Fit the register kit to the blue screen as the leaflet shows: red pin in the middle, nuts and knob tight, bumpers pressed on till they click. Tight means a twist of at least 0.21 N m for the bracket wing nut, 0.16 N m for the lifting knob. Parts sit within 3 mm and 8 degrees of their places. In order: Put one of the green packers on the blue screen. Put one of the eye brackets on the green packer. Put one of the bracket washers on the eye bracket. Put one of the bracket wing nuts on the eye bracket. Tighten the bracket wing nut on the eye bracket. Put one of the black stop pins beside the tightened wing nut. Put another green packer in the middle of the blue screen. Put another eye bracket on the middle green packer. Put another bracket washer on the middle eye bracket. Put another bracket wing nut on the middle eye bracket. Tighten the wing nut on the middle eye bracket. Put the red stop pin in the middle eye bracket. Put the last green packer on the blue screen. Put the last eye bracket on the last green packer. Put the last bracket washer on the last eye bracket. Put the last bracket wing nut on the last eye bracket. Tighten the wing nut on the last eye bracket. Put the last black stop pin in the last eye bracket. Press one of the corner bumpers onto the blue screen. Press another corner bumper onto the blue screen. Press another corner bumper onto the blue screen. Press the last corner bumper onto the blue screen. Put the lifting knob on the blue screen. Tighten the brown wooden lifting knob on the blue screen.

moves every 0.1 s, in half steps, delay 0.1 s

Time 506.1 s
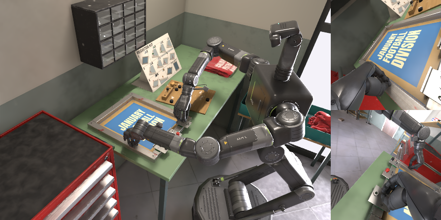C538 R540728519512599493450500414007t516538623i521558624m504560624r487562622l472565609e583656607 L475736474498600501547501412000t513451621i521456623m505451623r488449622l472412610e552683416

R498504500i500502501
R498512500
R498518500
R496518497
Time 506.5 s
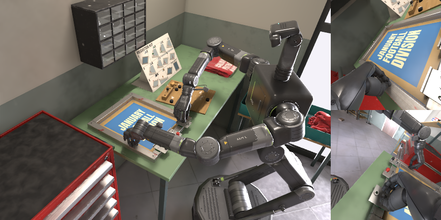C538 R541729519512599493450500414015t515532624i521562625m504562625r487562622l472565609e583657607 L475736474498600501547501412000t513451621i521456623m505451623r488449622l472412610e552683416

R496512497
R496508497
hold
hold
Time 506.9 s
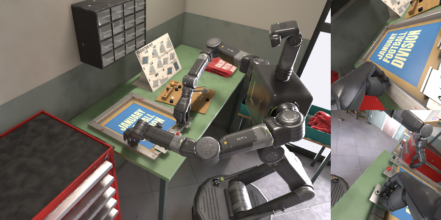C538 R541731519512599493450500414015t515532624i521562625m504562625r487562622l472565609e583658607 L475736474498600501547501412000t513451621i521456623m505451623r488449622l472412610e552683416

R496502499
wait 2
Rt500503500i500497500m500497500r500497500l500497500
Rt500505500i500495500m500495500r500495500l500495500
Ri500494500r500494500l500495500
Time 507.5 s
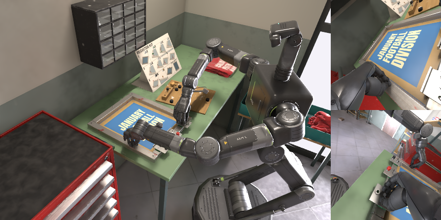C538 R540732519512599493450500414013t515533624i521561626m504561625r487561622l472563609e583658607 L475736474498600501547501412000t513451621i521456623m505451623r488449622l472412610e552683416

Rt500504500i500494500r500494500l500495500
Rt500504500i500494500m500500499r500494500l500495500
Rt500504500i500494500m500501500r500495500l500495500
Rt500504500l500495500
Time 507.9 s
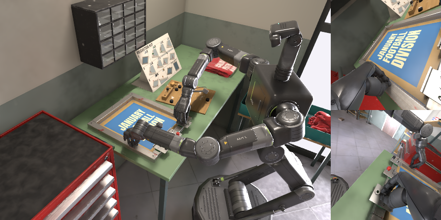C538 R540732519512599493450500414003t515538624i521554626m504559625r487553622l472557609e582658607 L475736474498600501547501412000t513451621i521456623m505451623r488449622l472412610e552683416

Rr500499499
Rt501515494i499490496m500495498r501496498l501497500
Rt504531484i498481491m500491496r501494497
Rt506541474i497476487m501487494r502493497
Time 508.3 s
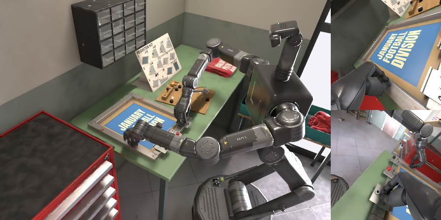C538 R541732519512599494450501414000t515541624i521550625m504559625r487553622l472552609e582658607 L475736474498600501547501412000t513451621i521456623m505451623r488449622l472412610e552683416

Rt507537476m501488494r501494497
Rt508534478i498480489m501486493l500499500
hold
Rt509532479
